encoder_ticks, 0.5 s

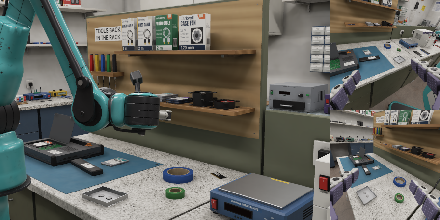R joints 108 24 154 78 114 93, 159 -517 303, 98 11 -18, 9 -99 -13, 116. L joints 25 15 139 70 104 107, 442 111 335, 16 -93 -33, -89 -28 36, 116. Torso joints 229. Camera -830 -598 471, 99 1 -16, 1 -100 -1
3280,2325,3805,2940,3349,3103,116,2330,2221,3627,2847,3236,3268,116,229

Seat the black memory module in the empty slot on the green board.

3280,2339,3820,2940,3350,3102,116,2329,2233,3641,2847,3235,3268,116,178
